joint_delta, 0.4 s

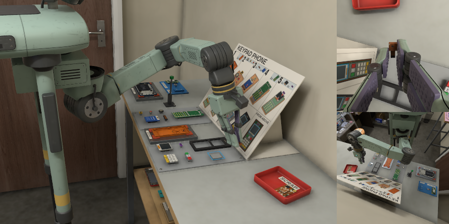R joints -16 109 71 112 81 90 -11, 579 -344 947, 23 -21 -95, -97 -5 -23, 11. Torso joints 558. Base. Camera 26 -1025 1420, 40 81 -42, 90 -43 3

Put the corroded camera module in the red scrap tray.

R678495597248474542569497 B500500500
